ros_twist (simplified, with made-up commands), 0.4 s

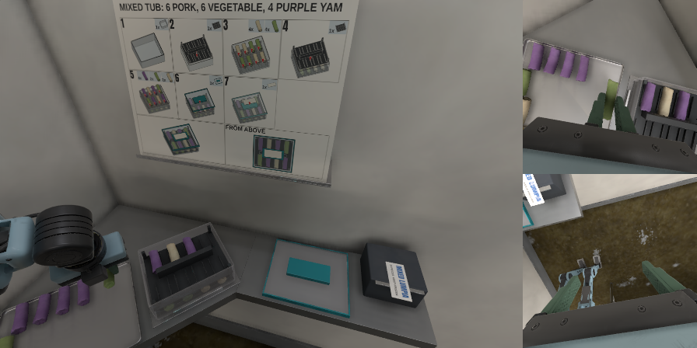R 328 -362 1023, 0 0 -100, 0 -100 0, 110. L 389 424 910, 25 27 -93, 72 -70 -1, 18. Base. Head 14 35. Camera 170 21 1387, 80 20 -57, 24 -97 0

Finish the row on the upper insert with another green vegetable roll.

right_twist: {linear: {x: 0.000, y: 0.000, z: 0.000}, angular: {x: 0.00, y: 0.00, z: 0.00}}
right_gripper: {position: 0.110}
left_twist: {linear: {x: 0.185, y: -0.157, z: -0.001}, angular: {x: 0.00, y: -0.01, z: -0.03}}
left_gripper: {position: 0.017}
cmd_vel: {linear: {x: 0.000, y: 0.000}, angular: {z: 0.000}}
head: {pan: 0.00, tilt: 0.00}
